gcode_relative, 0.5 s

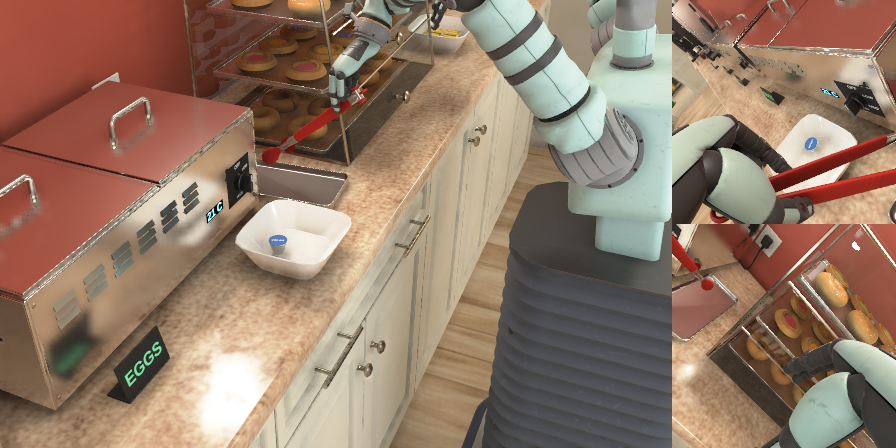R 360 -108 299, 0 0 -100, 100 0 0, 81, tips 13 -10 103, 18 89 104, 3 90 105. L 489 159 232, 7 0 -100, -20 -98 -1, 11, tips 13 -22 104, 12 -55 106, 6 -38 53. Camera 7 1293 806, 33 -76 -56, -92 -40 0

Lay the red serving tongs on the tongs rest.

T1 G91 G1 X0.1 Y-0.2 Z0.0
T2 G91 G1 X2.0 Y-11.4 Z-0.7 A-0.1 B-0.1 C1.7 S0.0
